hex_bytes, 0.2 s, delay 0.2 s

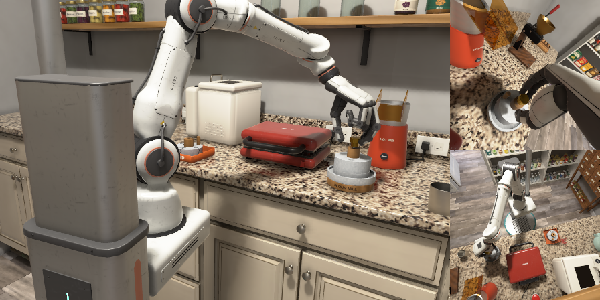R 396 265 1087, 1 100 1, 94 0 -35, 41, tips 22 37 176, 35 100 179, 9 99 179, -14 57 94, -31 56 84. Base. Camera 425, 0 28 96, 100 -1 0

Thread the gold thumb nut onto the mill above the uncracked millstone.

7DB8BC7F9800800800BD18008008007F97D77F47FA839816800800800800800800800800800
